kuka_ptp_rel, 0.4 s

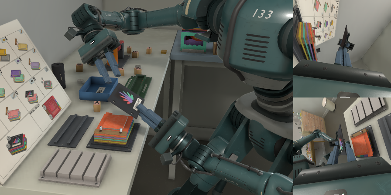R joints 53 64 -46 110 -60 75 -1, 405 -177 178, -6 77 -64, 61 -48 -63, 24. L joints 29 25 -86 101 63 48 45, 363 -87 104, 52 -68 51, -42 32 85, 1. Torso joints 343. Base. Camera 753 637 517, -45 -79 -42, -87 48 2

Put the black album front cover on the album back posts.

R: PTP_REL {A1 1.61, A2 -1.24, A3 -2.94, A4 5.76, A5 -14.20, A6 -3.98, A7 2.36}
L: PTP_REL {A1 -7.07, A2 -1.79, A3 8.93, A4 7.14, A5 23.89, A6 -18.26, A7 -23.48}
L: GRIP(0.0)
SET_torso({t1 -0.9})
